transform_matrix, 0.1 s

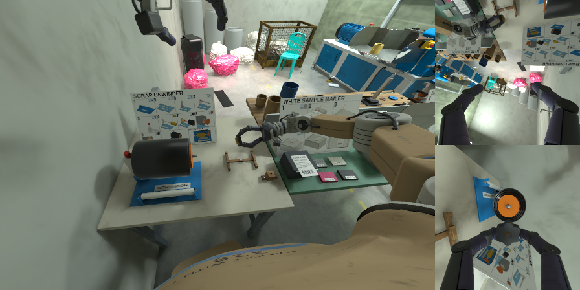R 462 -277 183, 15 97 -20, 14 18 97, 33, tips 0 -24 145, 0 25 146. L 435 -114 565, 55 -51 -67, 47 84 -26, 88, tips 0 53 146, 0 -52 146. Base. Head -21 47. Camera 93 -32 622, 63 -24 -74, -36 -93 0
right matrix: -0.979 0.135 0.154 0.462 0.178 0.184 0.967 -0.277 0.102 0.974 -0.204 0.183; gripper: 0.033; thumb: 0.000 -0.024 0.145; index: 0.000 0.025 0.146
left matrix: -0.694 0.470 0.546 0.435 0.174 0.845 -0.506 -0.114 -0.699 -0.256 -0.668 0.565; gripper: 0.088; thumb: 0.000 0.053 0.146; index: 0.000 -0.052 0.146
base: 0.000 0.000 0.000
head: -0.365 0.824

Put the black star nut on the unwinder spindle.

right matrix: -0.951 0.235 0.199 0.462 0.217 0.054 0.975 -0.238 0.219 0.970 -0.103 0.166; gripper: 0.018; thumb: 0.000 0.002 0.134; index: 0.000 -0.013 0.127
left matrix: -0.693 0.470 0.546 0.435 0.174 0.845 -0.506 -0.114 -0.699 -0.256 -0.667 0.565
head: -0.363 0.824
